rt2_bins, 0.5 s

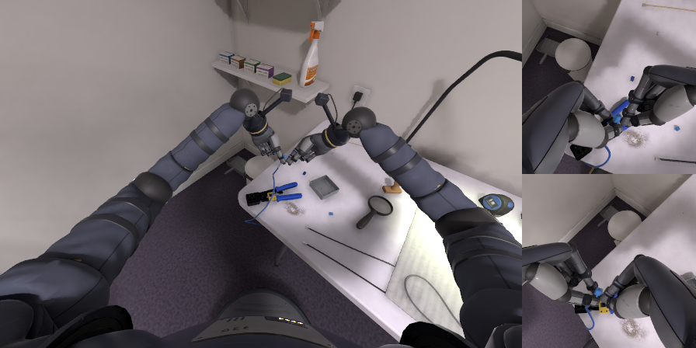R 537 -73 917, -33 71 -63, 87 -4 -50, 0, tips 7 46 122, 18 45 124, 6 44 73, -10 40 65, -21 39 59. L 539 -47 915, -44 -47 -77, -87 1 49, 0, tips 20 -37 125, 17 -52 126, 6 -45 63, -10 -43 56, -22 -42 51. Base. Head 2 50. Camera 128 3 1323, 65 3 -76, 4 -100 0

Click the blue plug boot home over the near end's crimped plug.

0 128 121 128 128 128 128 249 128 119 128 126 140 129 128 128 129 128 128 129 128 128 128 128 128 128 128 128 128 255 127 131 129 127 125 129 128 128 128 128 128 128 128 128 128 128 128 128 128 128
